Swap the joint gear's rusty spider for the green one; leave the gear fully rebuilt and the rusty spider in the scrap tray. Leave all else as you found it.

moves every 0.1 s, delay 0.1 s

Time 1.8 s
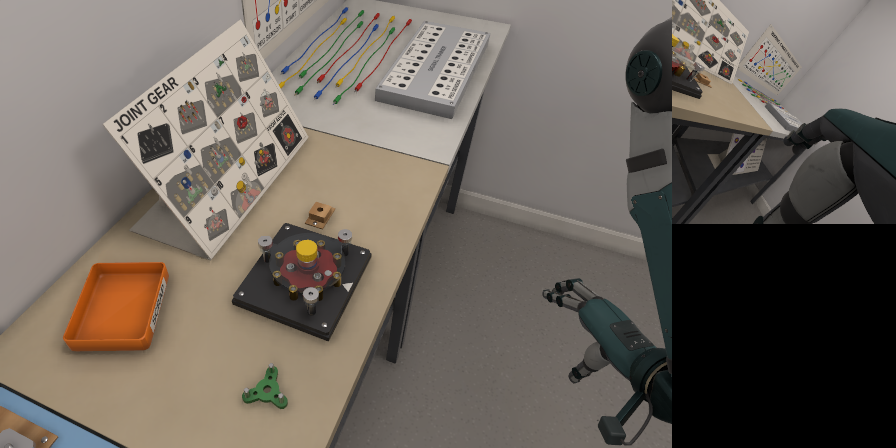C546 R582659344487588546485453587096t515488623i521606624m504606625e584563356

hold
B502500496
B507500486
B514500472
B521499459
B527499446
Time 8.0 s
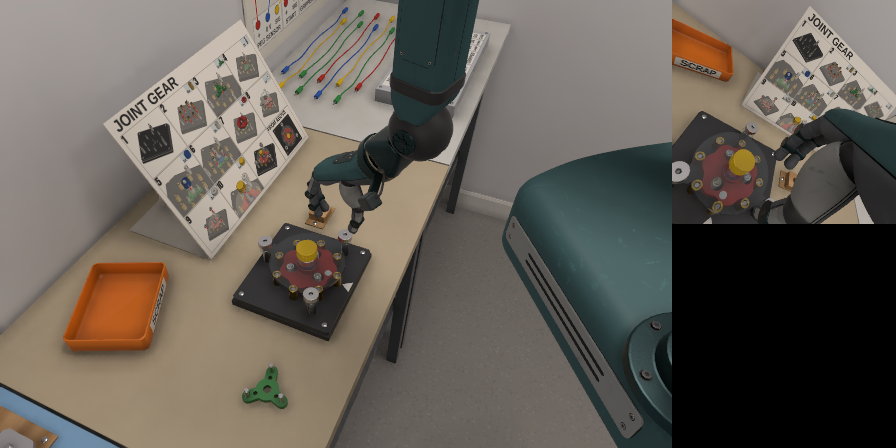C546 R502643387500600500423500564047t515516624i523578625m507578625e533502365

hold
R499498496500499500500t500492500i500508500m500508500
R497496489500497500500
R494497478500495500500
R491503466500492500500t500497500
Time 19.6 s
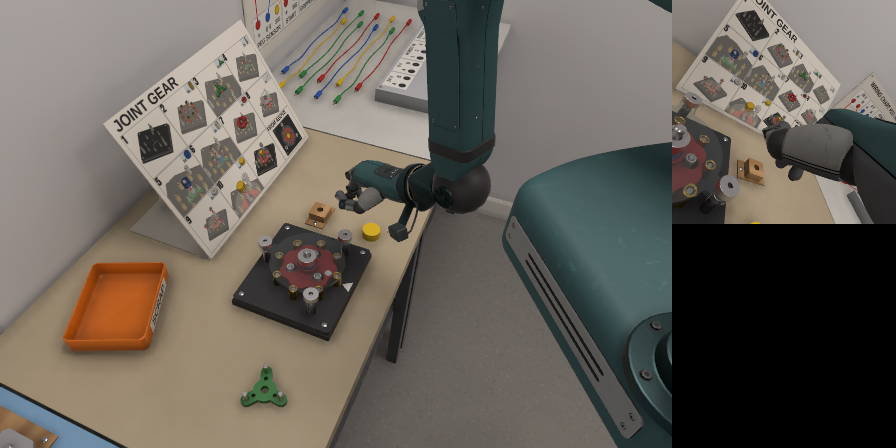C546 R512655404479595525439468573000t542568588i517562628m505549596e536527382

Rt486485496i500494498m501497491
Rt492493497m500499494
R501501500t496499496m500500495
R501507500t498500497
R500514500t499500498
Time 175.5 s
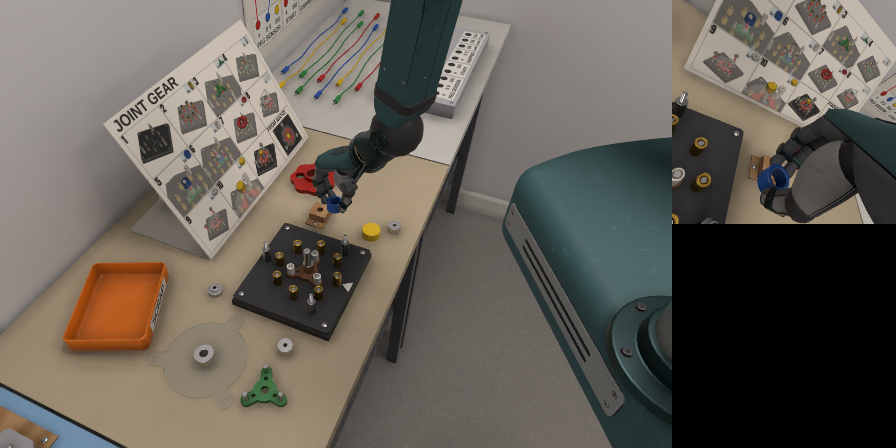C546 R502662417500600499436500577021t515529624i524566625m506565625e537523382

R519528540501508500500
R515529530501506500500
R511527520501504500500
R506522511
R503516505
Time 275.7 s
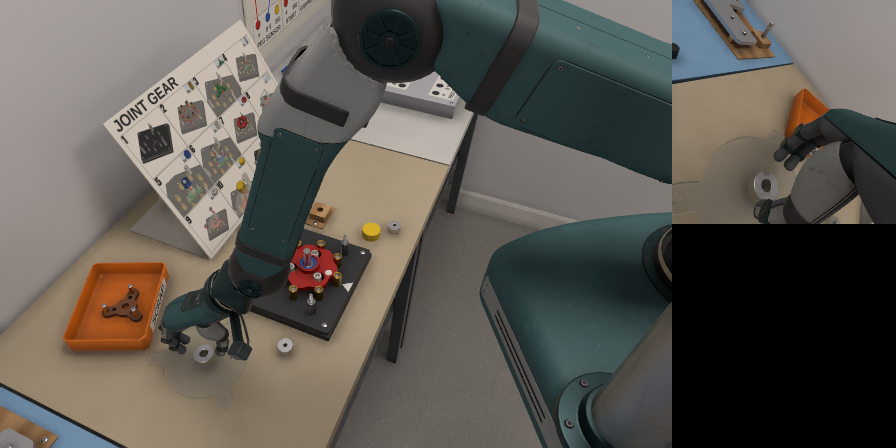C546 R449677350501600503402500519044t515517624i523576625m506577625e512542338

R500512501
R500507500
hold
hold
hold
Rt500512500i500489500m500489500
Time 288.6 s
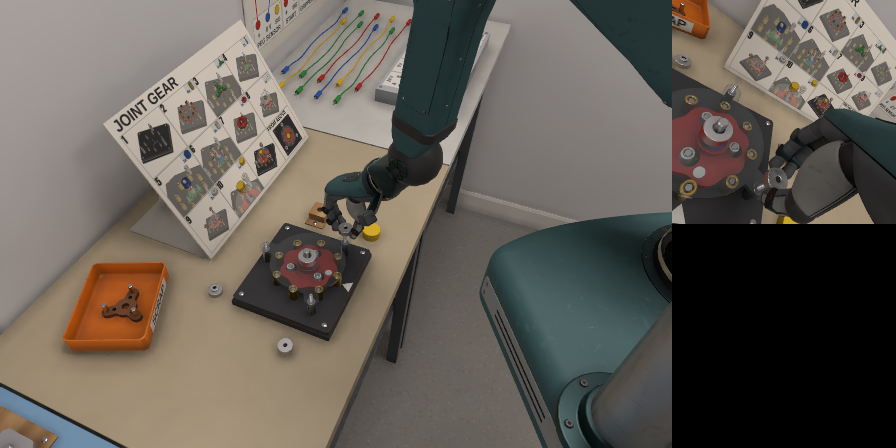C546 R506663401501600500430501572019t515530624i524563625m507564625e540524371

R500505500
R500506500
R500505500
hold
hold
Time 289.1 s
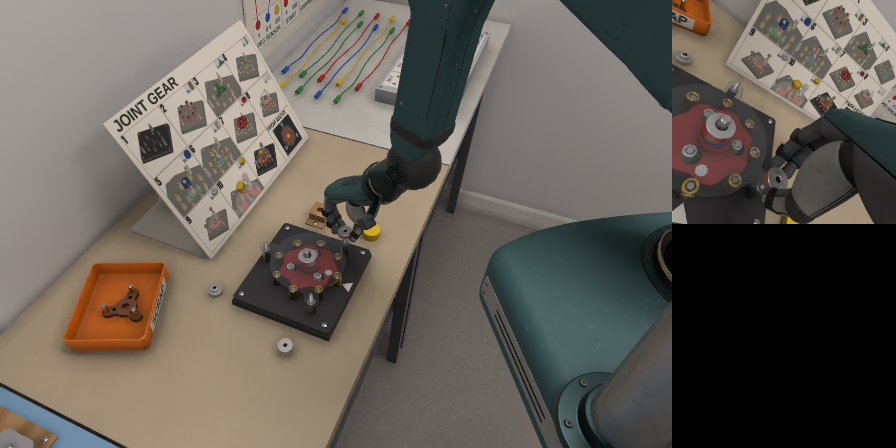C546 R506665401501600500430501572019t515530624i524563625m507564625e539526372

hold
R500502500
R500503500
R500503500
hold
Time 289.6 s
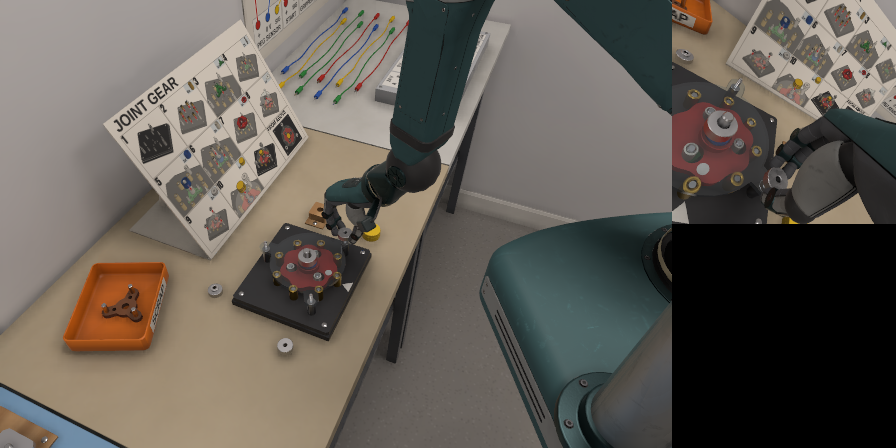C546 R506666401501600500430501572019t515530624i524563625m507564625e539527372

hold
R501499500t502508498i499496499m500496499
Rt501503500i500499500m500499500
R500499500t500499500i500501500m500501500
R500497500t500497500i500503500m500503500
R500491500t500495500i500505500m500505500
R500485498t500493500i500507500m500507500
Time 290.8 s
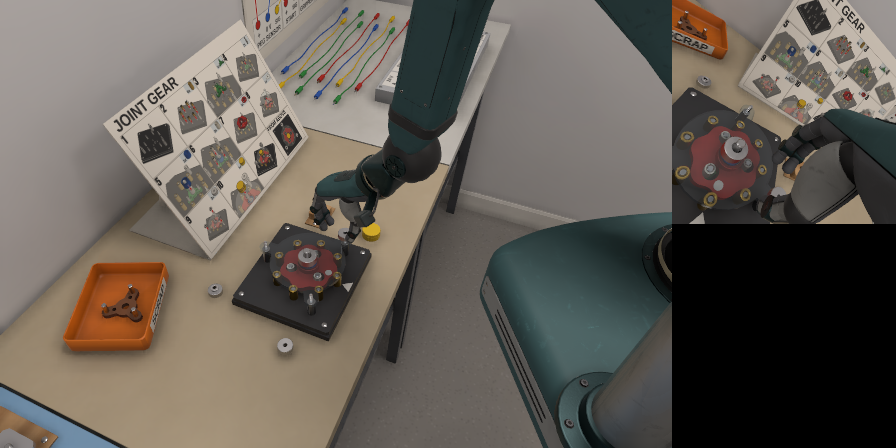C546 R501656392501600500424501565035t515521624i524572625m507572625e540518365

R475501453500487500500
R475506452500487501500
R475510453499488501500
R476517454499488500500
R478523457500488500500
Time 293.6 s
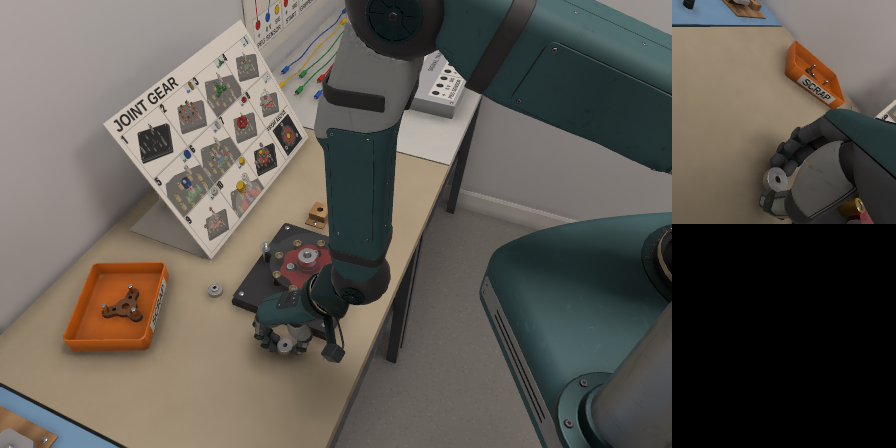C546 R481682354500600500406500534026t515527624i524567625m507568625e514541346

Rt500504500i500496500m500495500
Rt500502499i499498499m500499499
Rt501507498i499496498m499497498
Rt501511497i499494498m499495498
Rt501512497
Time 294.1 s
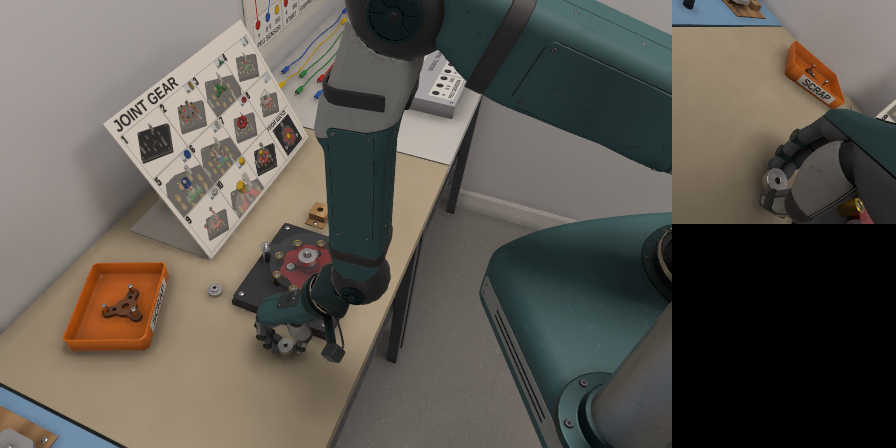C546 R481682354500600500406500534020t515528624i524563625m507563625e514541346

R500496500
R500490500m500495498
R503483499
R509476498
R517469498500501500500
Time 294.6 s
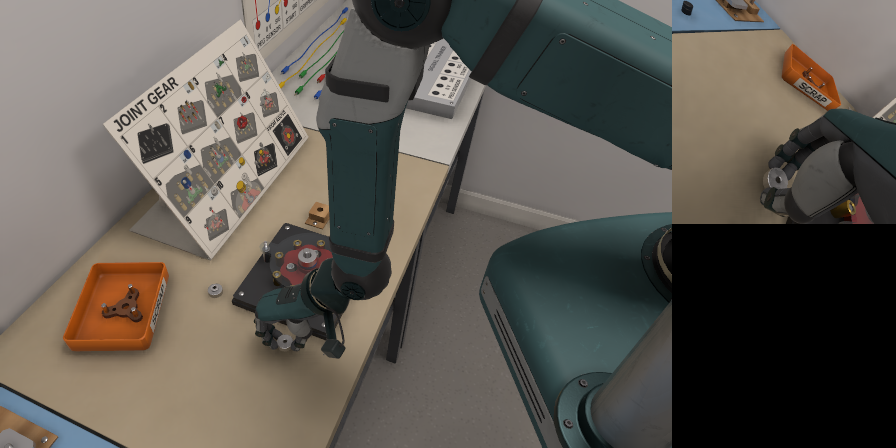C546 R481678354500600500406500534018t515529624i524562625m506563625e515538346

R523464500500502500500
R526464507500504500500
R527469515500506500500
R521479522500508499500
R510491527499508499500
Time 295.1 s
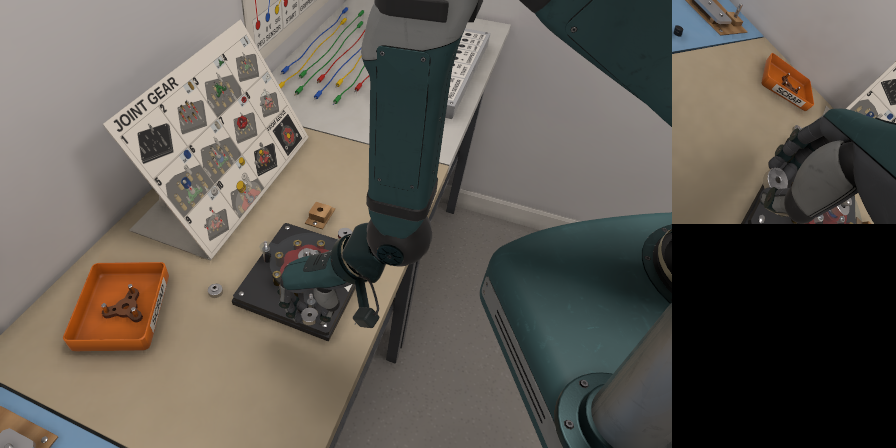C546 R492661356499600500408499539018t515529624i524562625m506563625e526521346

R498501528500507499500
R489506524
R488508516500502500500
R494510508500501500500
R499508503
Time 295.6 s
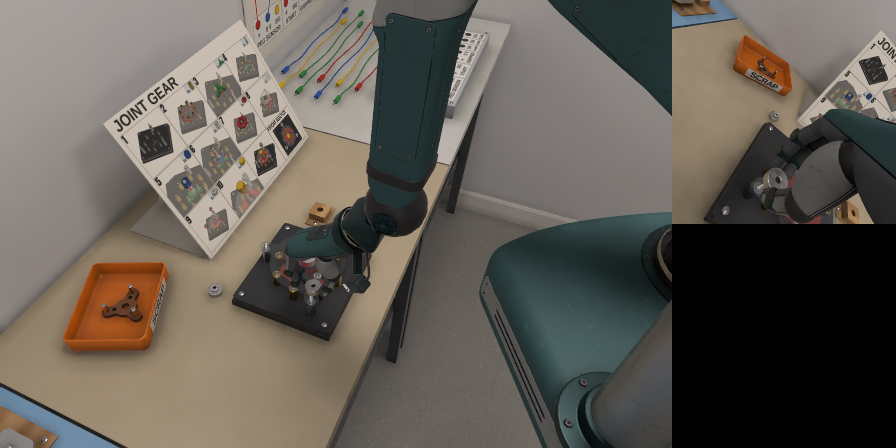C546 R492661367500600499412501548018t515529624i524562625m506563625e528521352

hold
R500501500
hold
hold
R500501500
R499503501
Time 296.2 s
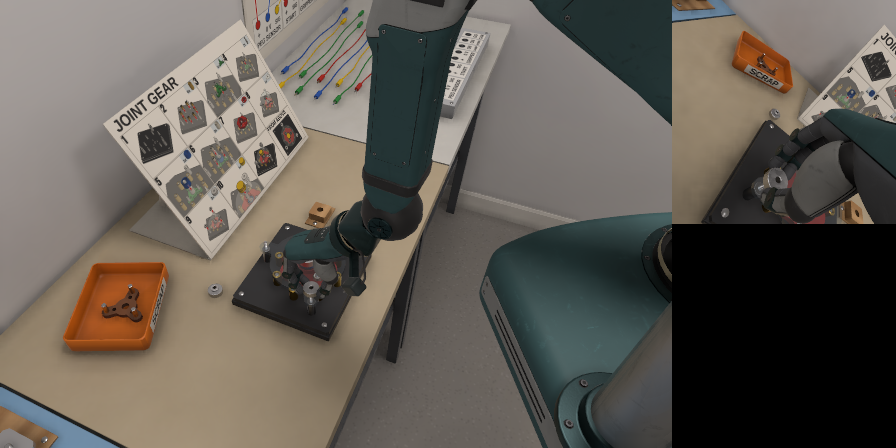C546 R491663368500600500412501548018t515529624i524562625m506563625e527523353

R499505501
R500507500t500511497
hold
R500502500
R500500500
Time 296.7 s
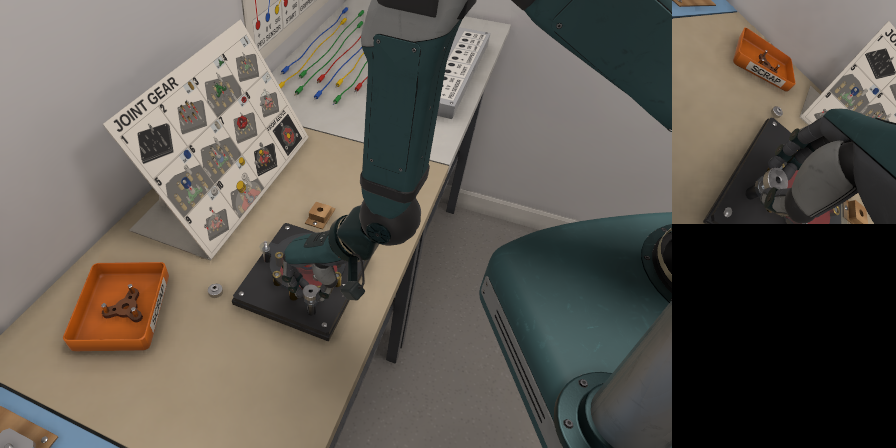C546 R491666368500600499412501548018t515529624i524562625m506563625e526525354

hold
hold
R500502500
R500503500
hold
R500501500
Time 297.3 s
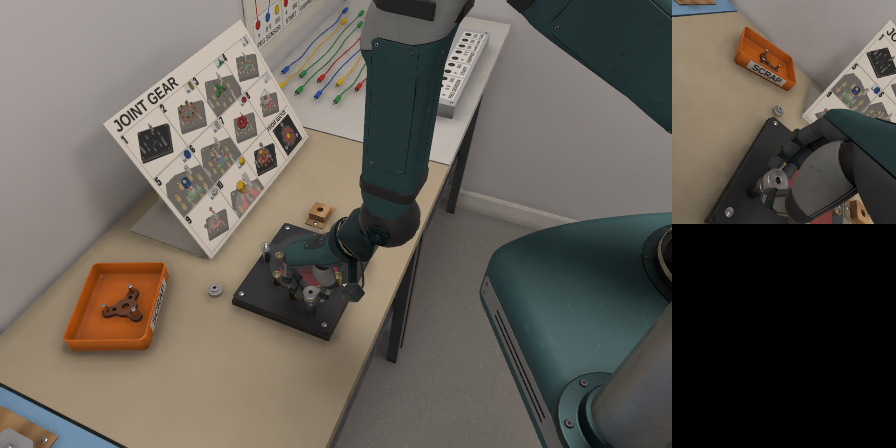C546 R491667368500600499412501548018t514529624i524562625m506563625e526526354

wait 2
R500500500t500508498i499496499m500497499
R500499500t500503500i500499500m500499500
Rt500499500i500501500m500501500
R500498500t500497500i500503500m500503500
R500492500t500495500i500505500m500505500
R499486500t501494500i500507500m500506500
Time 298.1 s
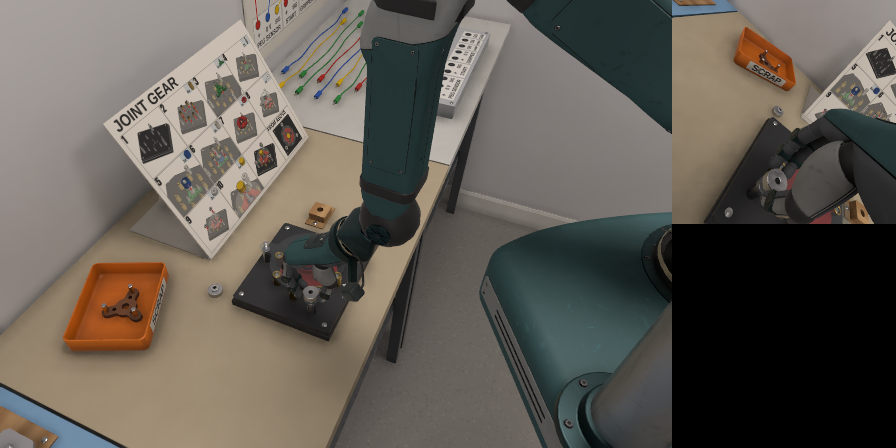C546 R491666368500600499412501548023t514527624i524564625m506565625e526526354

R495482502t501497500
R488482504
R474489509500499500500
R461497513500498500500
R455505514500498500500
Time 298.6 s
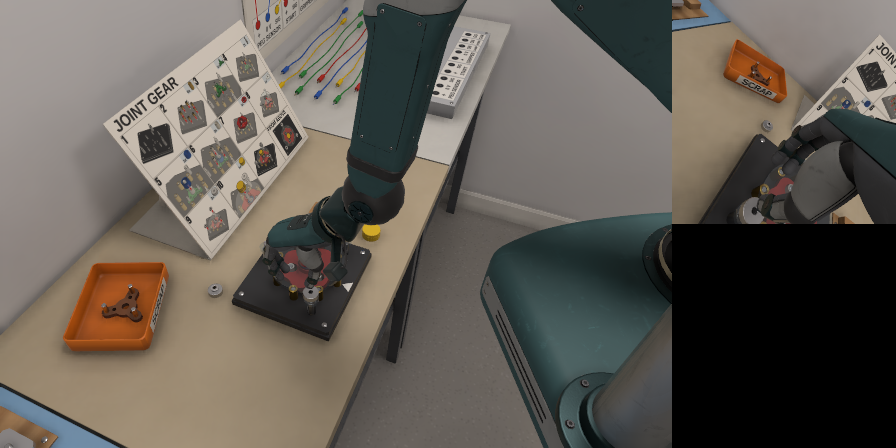C546 R483659371500600500412500547033t515523624i524571625m506571625e529520351

R454509515500498500500
R455512515
R455512514500499501500
R458513513501499501500
R463512512501499501500
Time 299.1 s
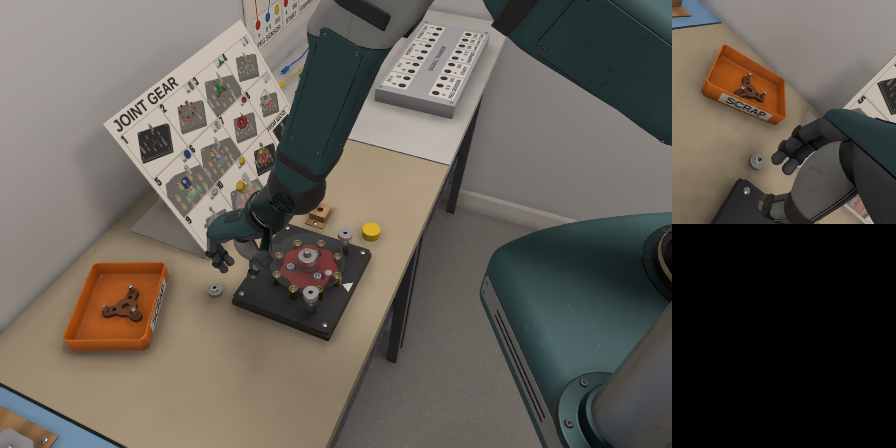C546 R459664379501600499411501545033t515523624i524571625m506571625e522531353

R472510509501499501500
R480507507
R489504504
hold
hold
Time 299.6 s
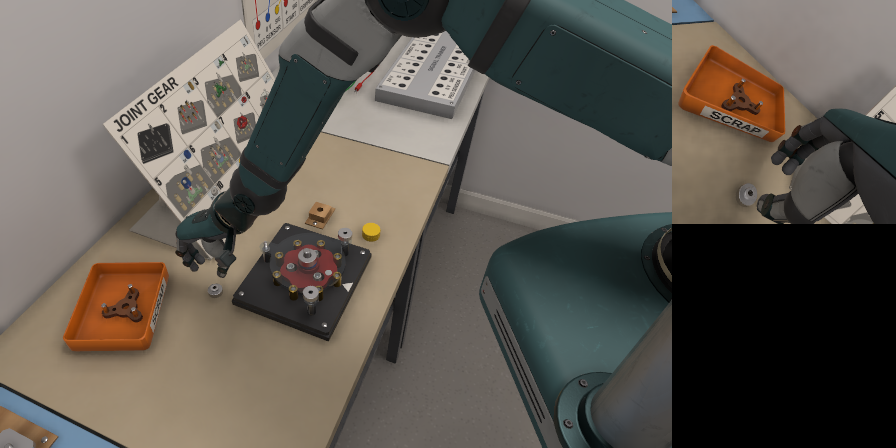C546 R448668383500600500410500543033t515523624i524571625m506571625e518541354

R501500500500500500500
hold
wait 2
Rt500496501i499505501m500496498
Rt500486502i497517502m499483487
Rt500474501i494527500m499474467
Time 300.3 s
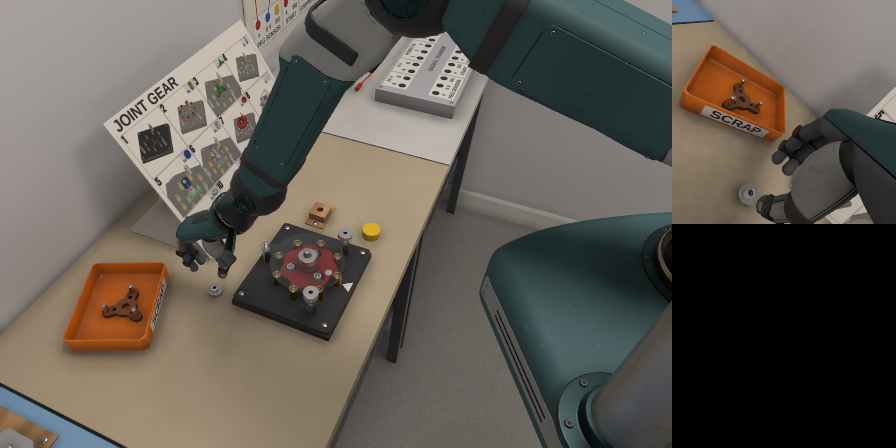C546 R448668383500600500410500543035t515520625i524574626m506568624e518541354

Rt500471498i493527497m500479459
Rt500479496i494518496m501491469
Rm501500484
Ri499502499m501500492
Rm500500496
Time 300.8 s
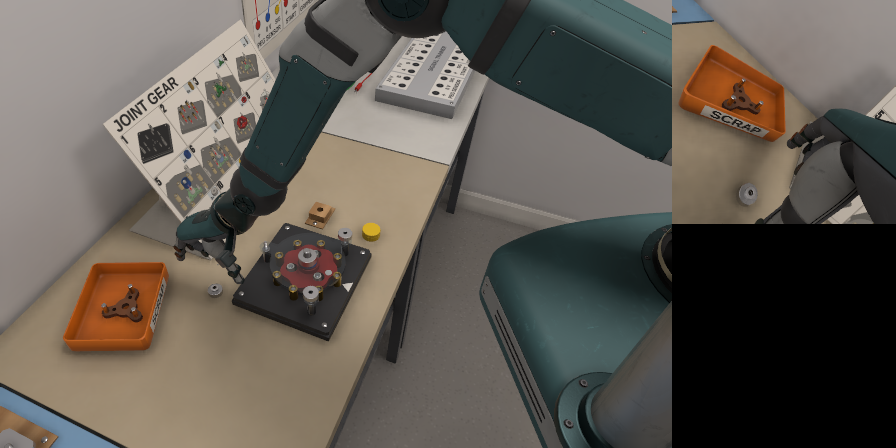C546 R448668383500600500410500543071t515488623i515606624m506544577e518541354

hold
Rt501506502i500495502
Rt501518502i500482502
hold
Rt500512500
Rt499510499i499491499
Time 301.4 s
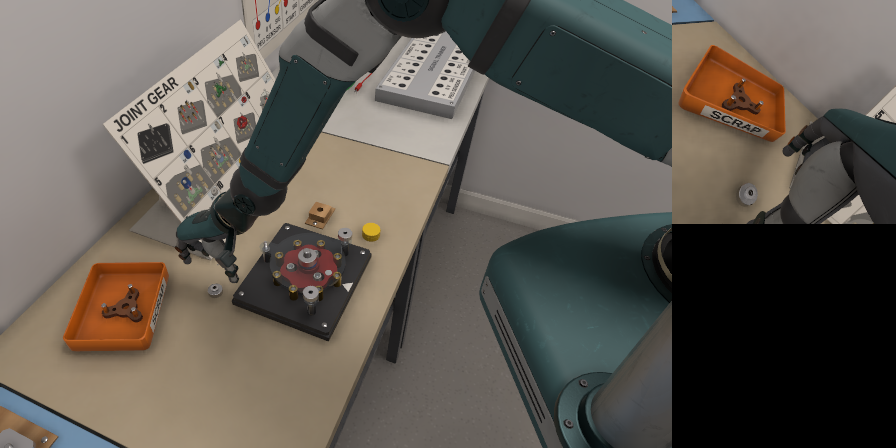C546 R448668383500600500410500543049t516502625i516589626m506543575e518541354

Rt499513500i499489500
Rt500513500i500488500
Rt500511500i500490500
Rt500503500i500494500
Rt500502500
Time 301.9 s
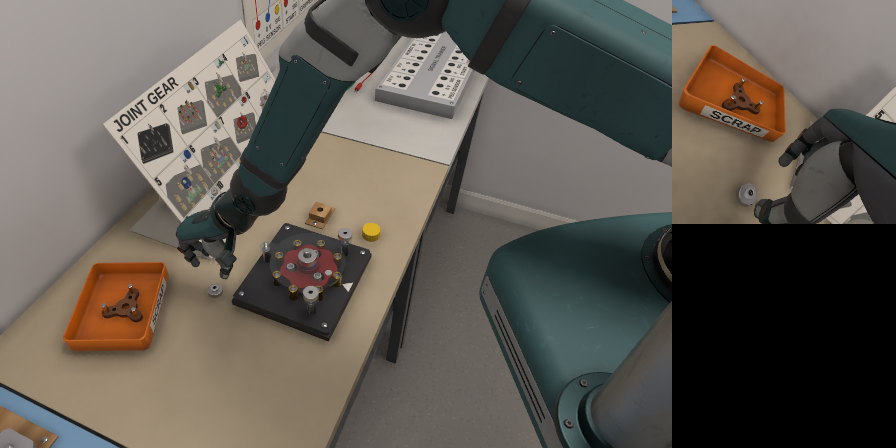C546 R448668383500600500410500543024t515519624i515574626m506543575e518541354

Rt500498500
Rt501504499i501494499m500500499
Rt500501500i500498500m500500499
R500504500t500505499i500495499m500500499
R500509500t500501500i500502500m500500501
R500512500i500502500
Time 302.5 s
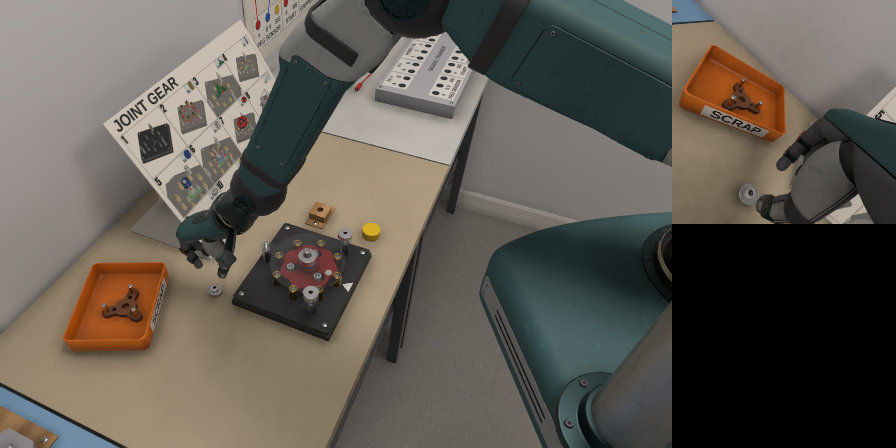C546 R448669383500600500410500543018t515523624i515569625m506543573e517541354

R500512500
R501512500
R500510500
R500506500
R500502500
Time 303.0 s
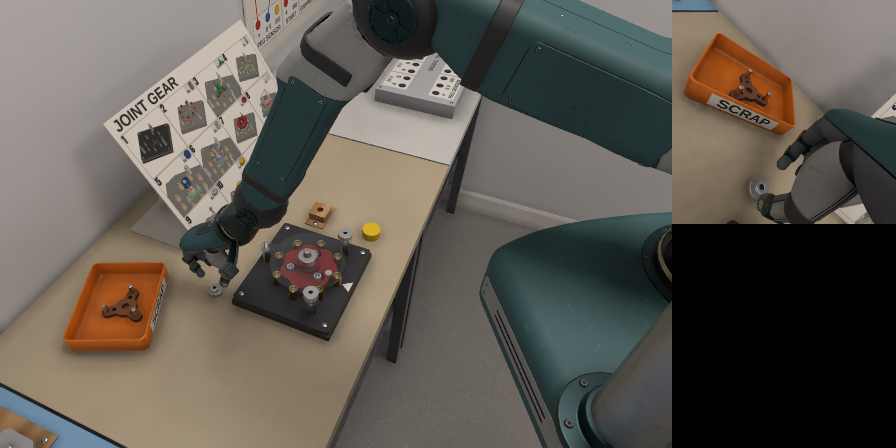C546 R448675383500600500410500543018t515523624i515570625m506543575e516546355

hold
hold
R500506500
R500513500
R501515500
R501512500
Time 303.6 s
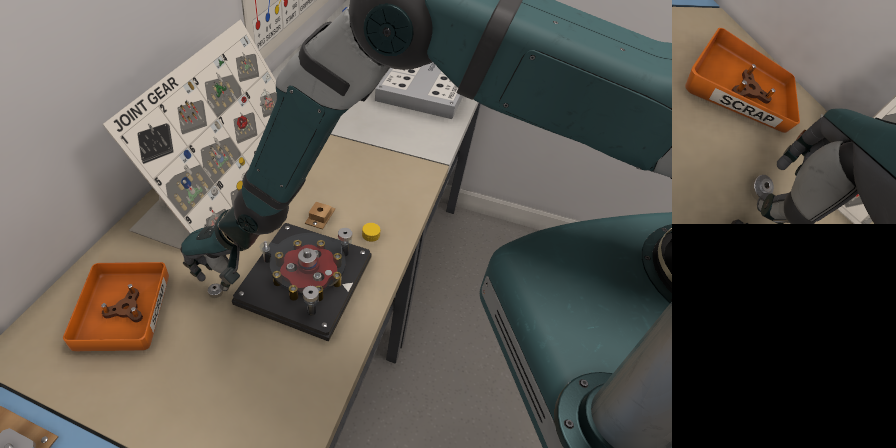C546 R448678383500600500410500543018t515523624i515570625m506543575e515549355

R501509500
R501507500
R500504500
hold
hold
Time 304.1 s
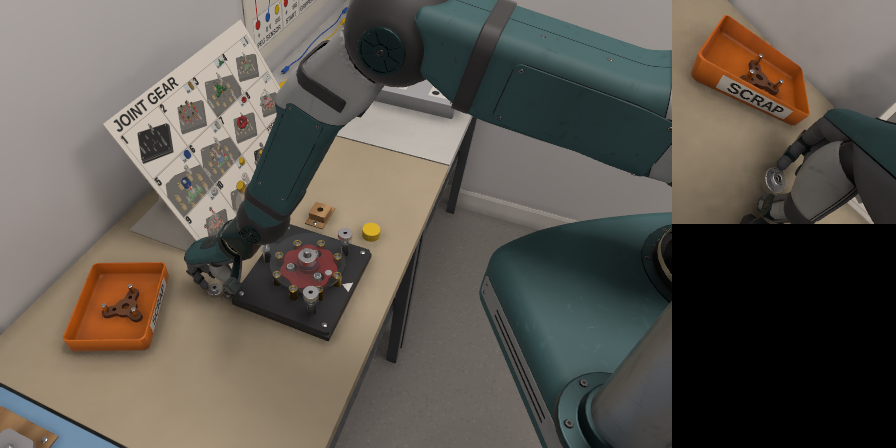C546 R448683383500600500410500543018t515523624i516570625m506543575e515553355

R500500500t500504500i500496500
hold
Ri500496500
Rt500503500i500496500
Rt500503500i500496500
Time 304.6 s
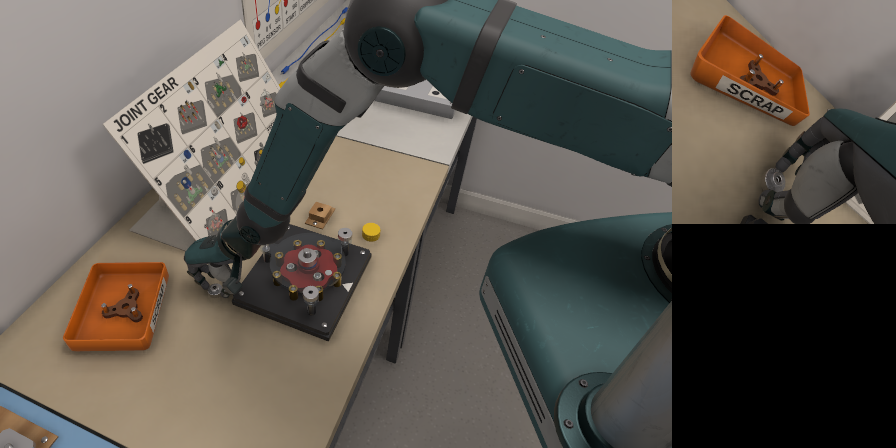C546 R448683383500600500410500543013t515527624i516567625m506543575e515553355

hold
Ri500496499m500500499
Rt500508498i501490497m500500497
Rt501513496i502486495
R500499500i502488496m500500497
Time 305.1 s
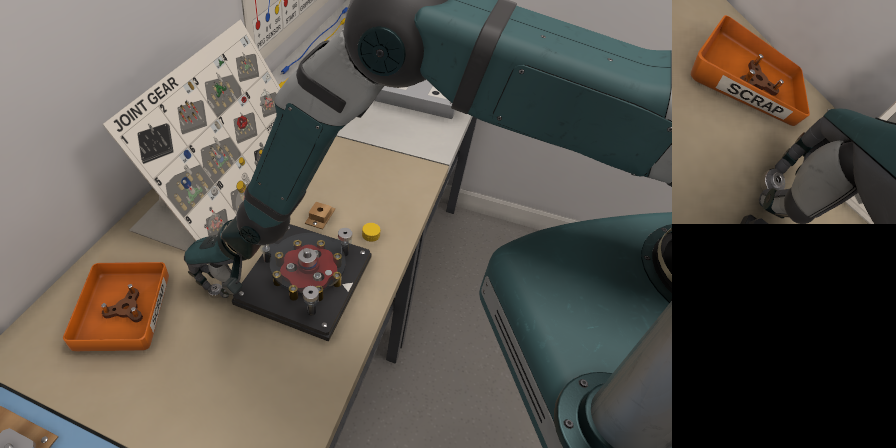C546 R448683383500600500410500543010t515528624i515564625m506543573e515553355

R500497500t501514496i502487496m500500497
R500494500m500500497
R500492500m500500497
R500490500m500500497
R501489500
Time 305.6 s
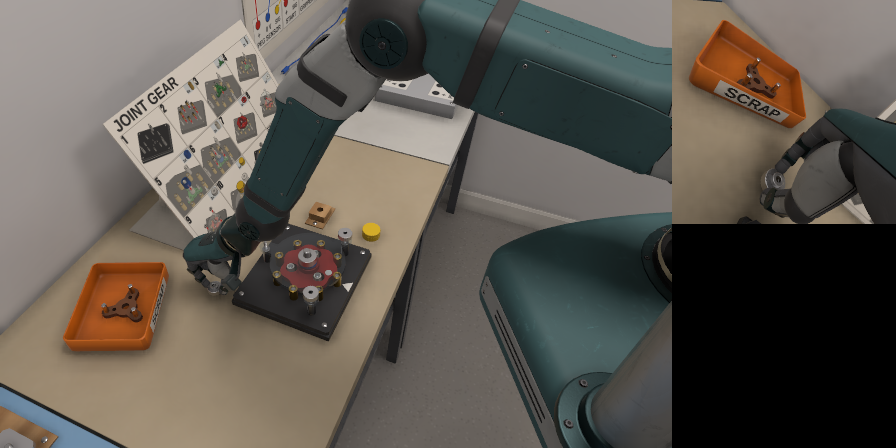C546 R448680383500600500410500543010t515529624i516564625m506543568e515551355

R501492500m500500497
hold
R500500500
Rm500501498
R500500498
R501499491500499500500
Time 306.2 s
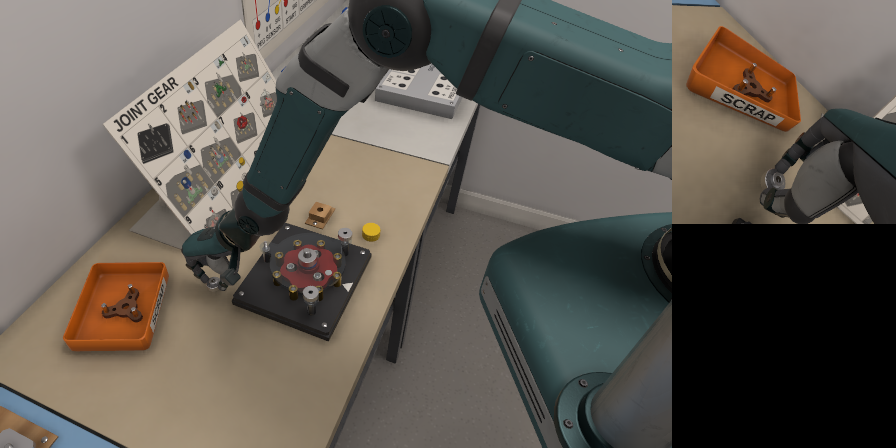C546 R448678383500600500410500543010t515529624i516564625m506544564e515549355

R501498481500497500500
R501498467500494500500
R501499456500492500500
R502501449500491500500
R502503449500491500500
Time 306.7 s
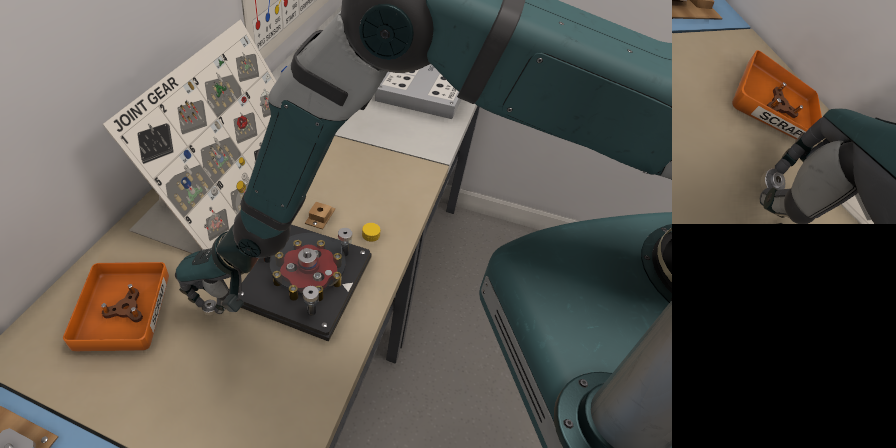C546 R448677368500600500406500535010t515529624i516564625m506544563e514546349

R501506455500492500500
R501508465500494500500
R500508476499496500500
R500508484499497500500
R500508490
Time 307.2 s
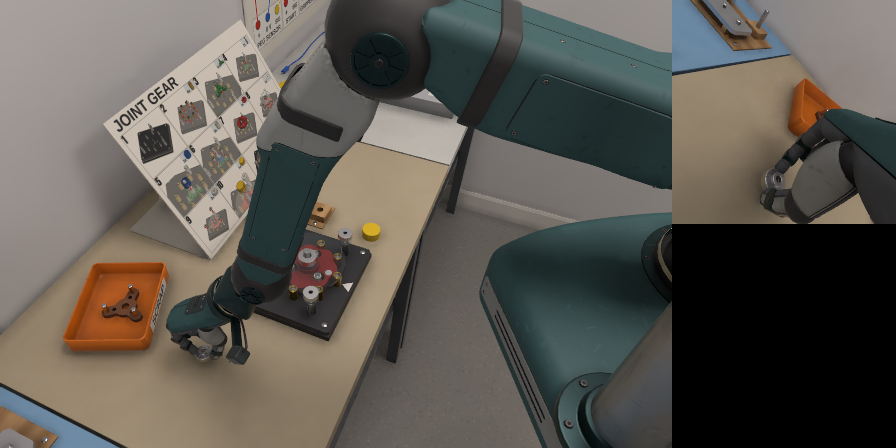C546 R449681350500600500403500524010t515529624i516564625m506544563e510546339

R500506495
R500503499
R500501500
hold
hold
Rt501507499i501494499
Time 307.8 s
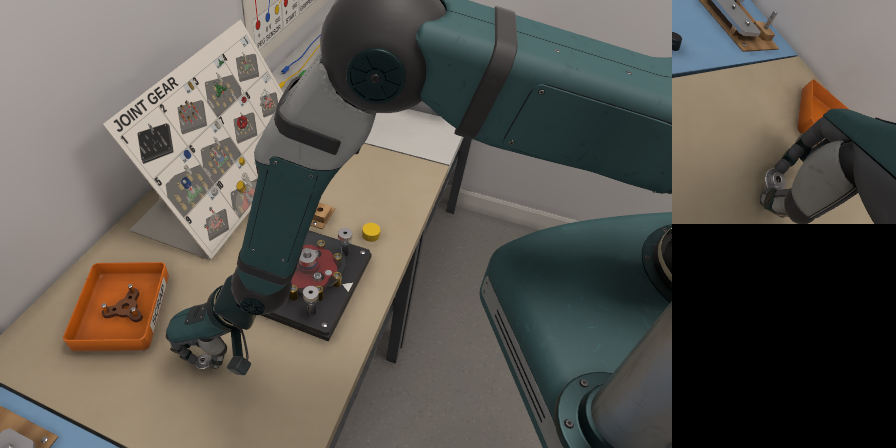C546 R449683348500600500403500523010t515529624i516564625m506544563e510548338

Rt501500500i501500500
Rt500498500i500502500
Rt500496500i500504500
Rt500496500i500504500
hold
Rt500497500i500503500
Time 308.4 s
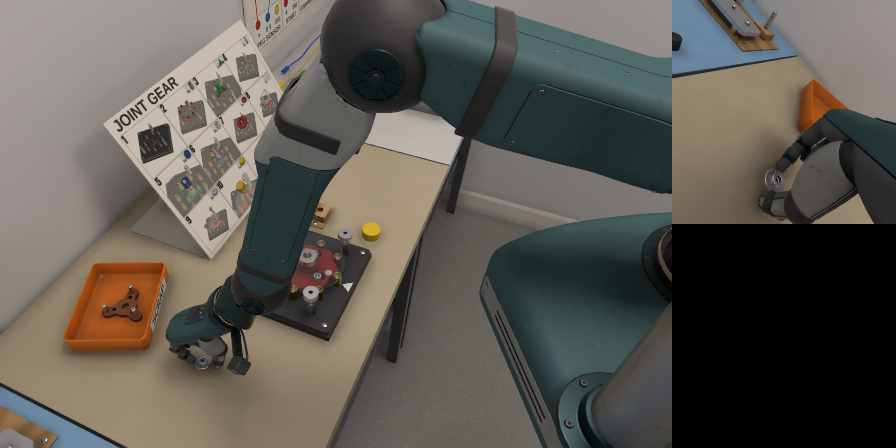C546 R449683348500600500403500523015t516525624i516567625m506544563e510548338

hold
Ri499502500
hold
R501500501498503500500t500498500
R501499501494508501500i500501500
R501498502492512503500t500499500
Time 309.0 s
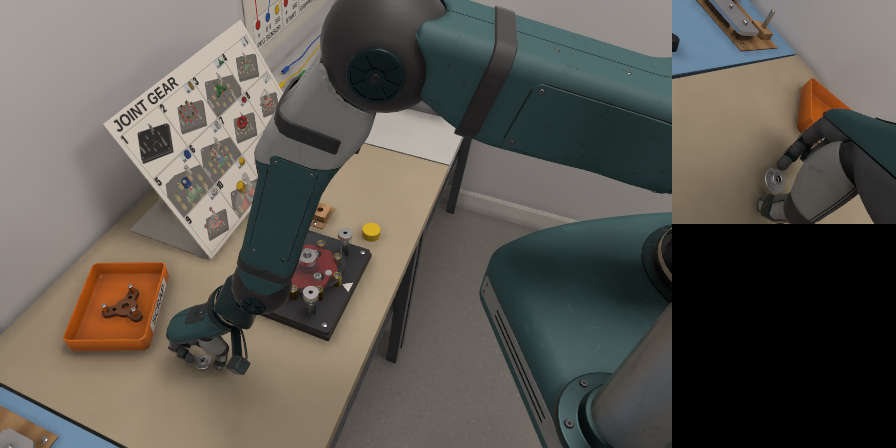C546 R449683348500600498403500526020t515522624i515570625m506544563e510548338

R501498502491514504500m500499503
R502499502491514504500m500500506
R502499501491513504500i500501500m500499507
R502500501491513504500i500501501m500500506
R501500502491513505500m500500505
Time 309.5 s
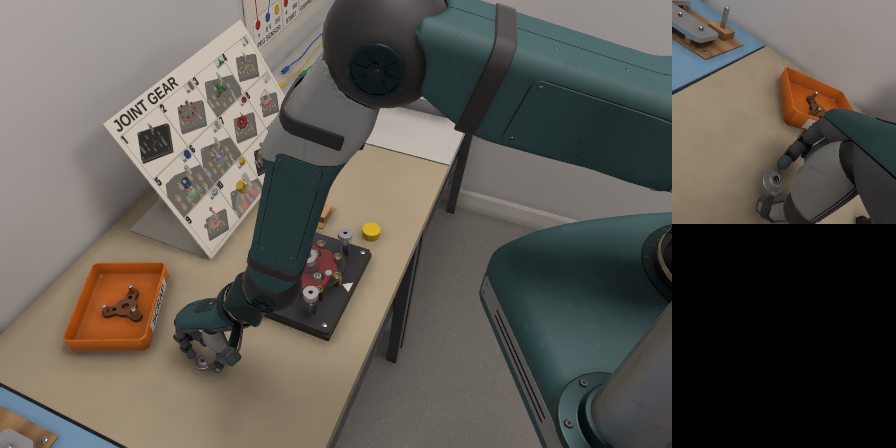C546 R449682348490598483413500548021t515522624i515571625m506543570e510548339

R502500502491513506500
R502500501491513507500m500500502
R502501501491512507500
R502501501491512507500
R503501501491511508500
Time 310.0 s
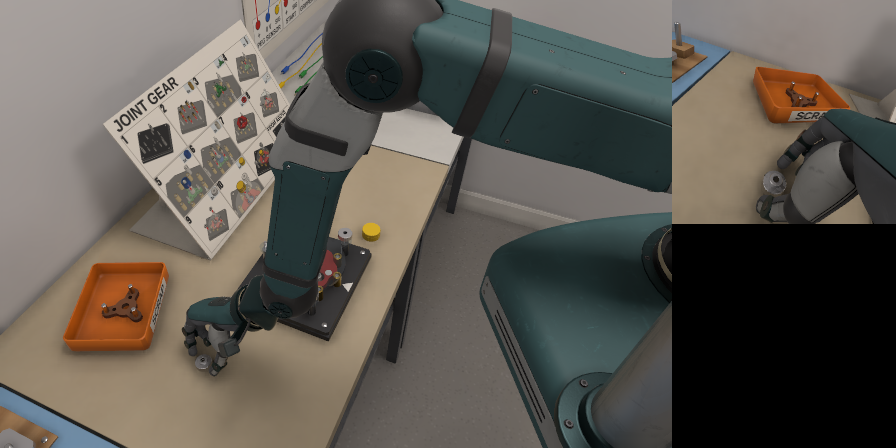C546 R449682348474592471426500567021t515522624i515572626m506543574e510550340

R503501501492511509500
R502501501492510510500
R502502501492510510500
R503502501492510511500
R503502501492509511500
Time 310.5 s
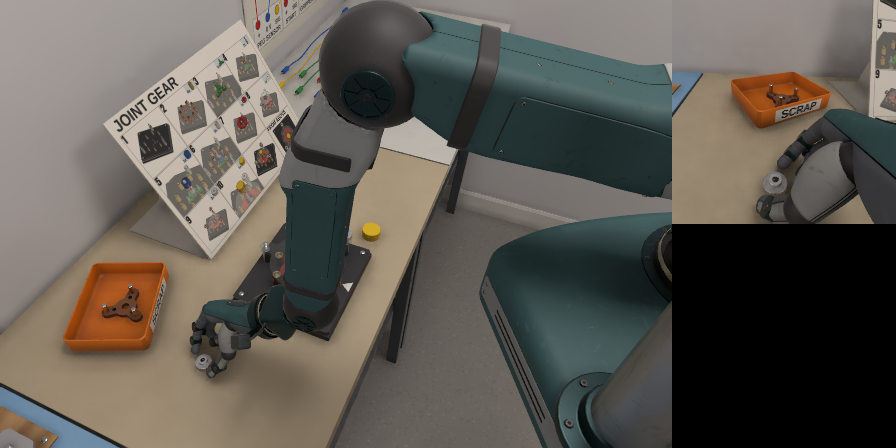C546 R450682348453581465440500580021t515522624i515572626m506543574e509554341

R503502500492508512500
R502502500492508513500
R502502500492507513500
R502502500492506513500
R502502500494505511500
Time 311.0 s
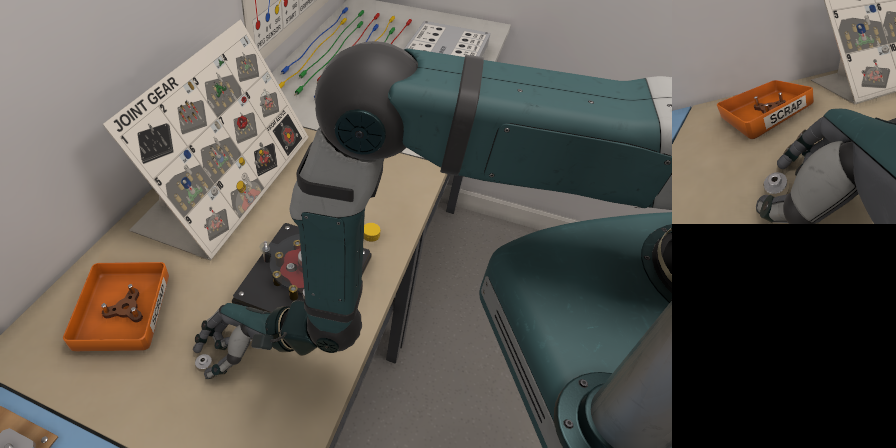C546 R450682348431563463452500588021t515522624i515572626m506543574e508563342

hold
hold
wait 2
R500501500
R500502500
R500502500
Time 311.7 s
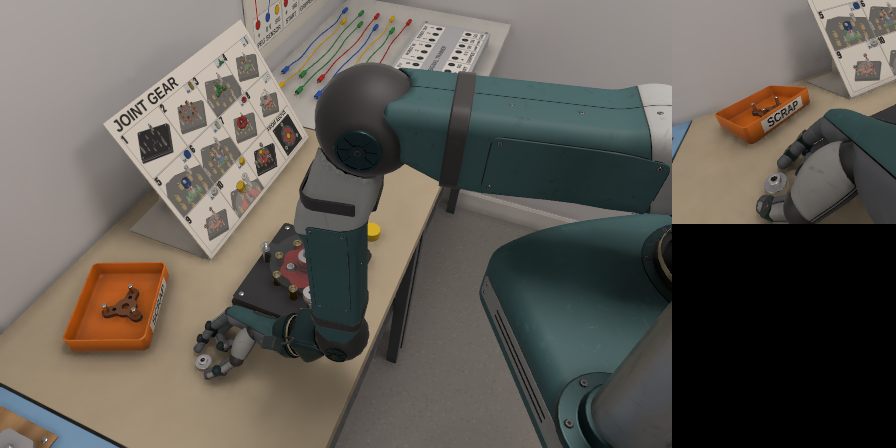C546 R450683348426556463455500589021t515522624i515572626m506543574e508568342

R500502500
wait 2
Rt499500501
R501500500
Ri499500499
Rt499499500
hold
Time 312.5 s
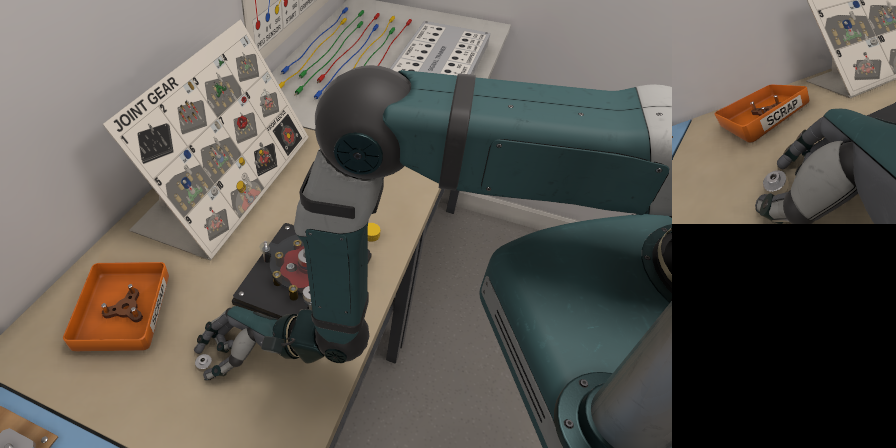C546 R450683348426556463455500589020t516522625i515572625m506543574e508569342

Rt498499500
Rt499505500i500496501
Ri500491501
R500500500t499506499i500496500
R500499500t499506500i500494500
R500497500t500504499i501495499
R500495500t500509498i501489497m500500497
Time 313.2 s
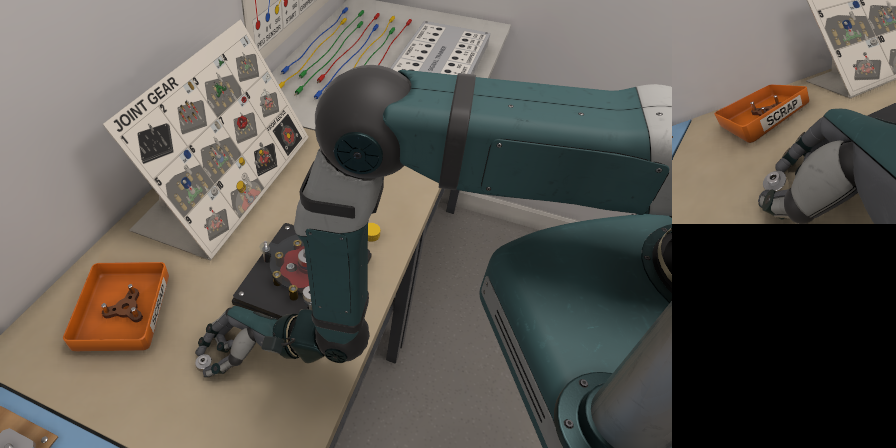C546 R450683348426556463455500589012t515528624i515566626m506543574e508568342

R500494500t501508498i501490497
R500495500t501506498i501494498m500500497
R500498500m500500497
Rm500500497
Rm500500497
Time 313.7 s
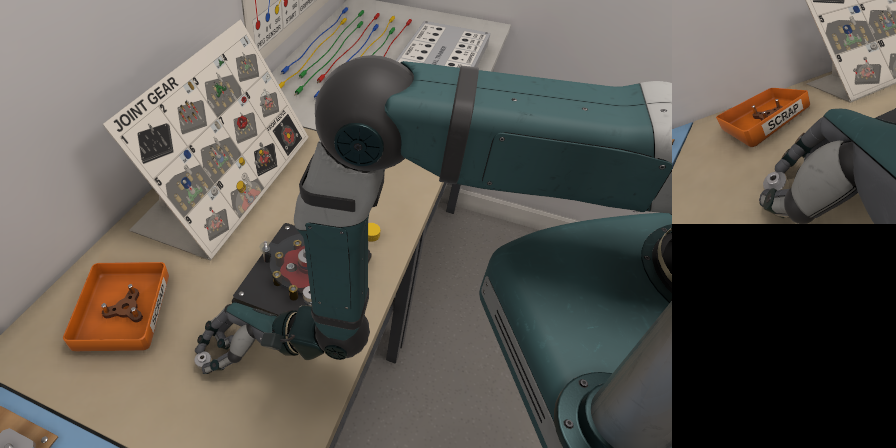C546 R450681348426556463455500589010t515528624i516564625m507544570e508566342

R500500500500500499500
R499498500503498494500m500500497
R498496500506495489500
R498496499508493487500t501507499i501493499m500500497
R498497499509492486500m500501498
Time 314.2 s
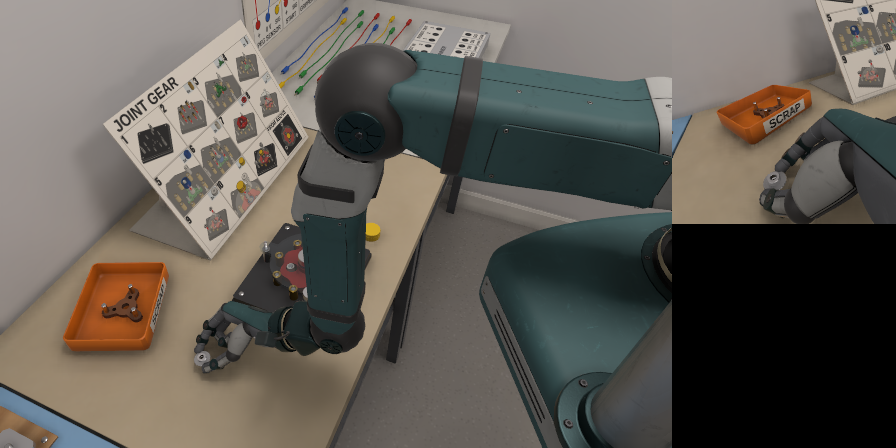C546 R450681349432563463452500588010t515528624i516564625m507544566e508562342

R498497500509491487500t501506499i500494499
R498497500509491487500t501508498i501492497m500501499
R498497499509490488500t501506499i501494498
R497497499509490489500t501507498i501493498
R498498500509489489500t500506499i500494499
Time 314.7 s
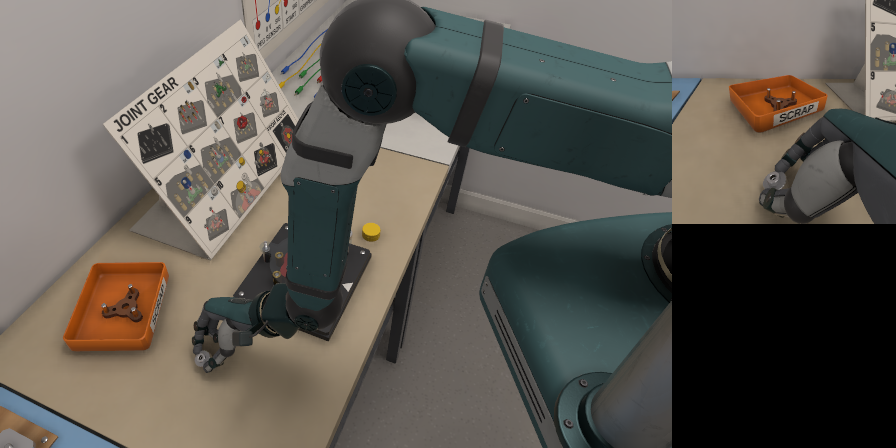C546 R450680348455582465439500579011t516528624i516564625m507545563e509553341

R498498500509489490500
R498498499509488491500
R498498499509487492500
R498498499510487492500
R498498499509487493500
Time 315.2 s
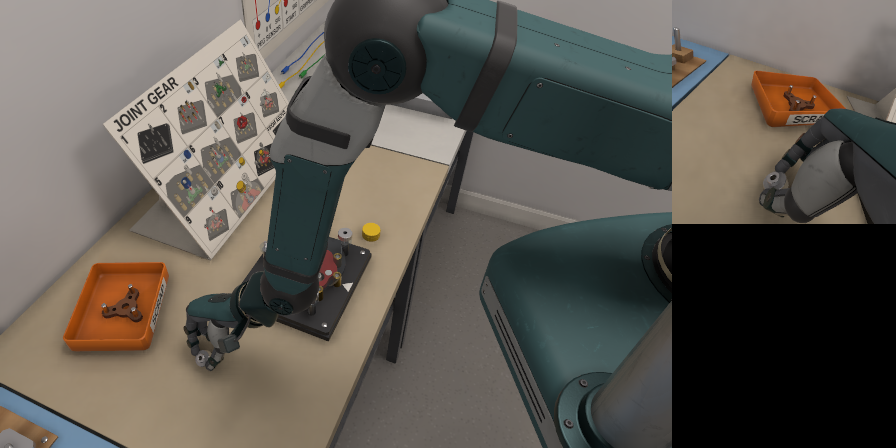C546 R449680348477593473424500564011t515528624i515564626m507545563e510548340

R498498498509486494500
R498499498510486494500
R498499498510486495500
R499499498510486496500
R500499498510485496500
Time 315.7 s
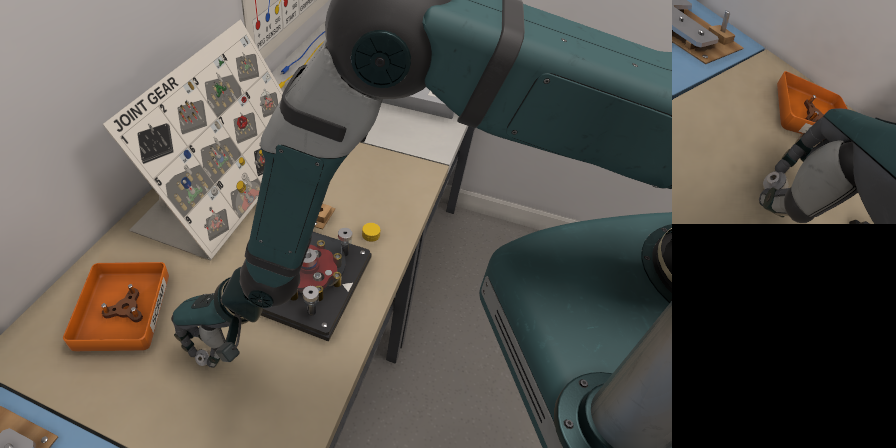C546 R449680348493599486410500543011t515528624i515564626m507545563e511546339

R499500498510485497500
R499500498510485497500
R500500498510486498500
R500499498510486499500
R500500497510485499500
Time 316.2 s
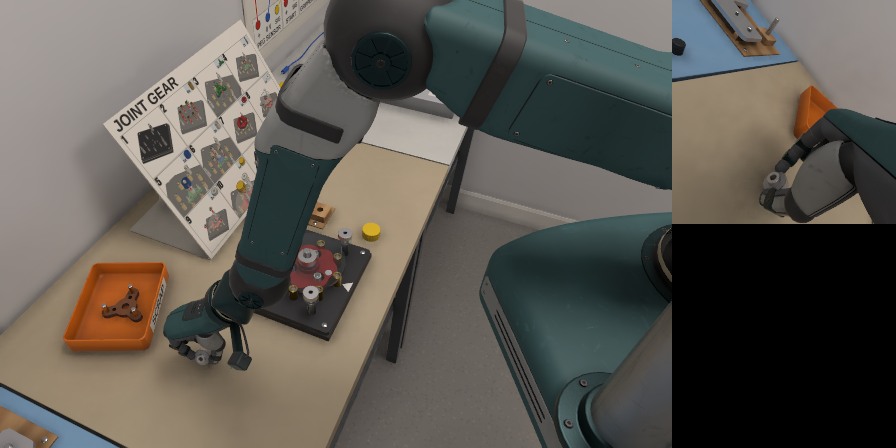C546 R449680348501600504402500517011t515528624i515564626m507545563e510545337

R500500497510485499500
R501500498511485500500
R501500498511486501500
R501500498511486502500
R502501498511486502500
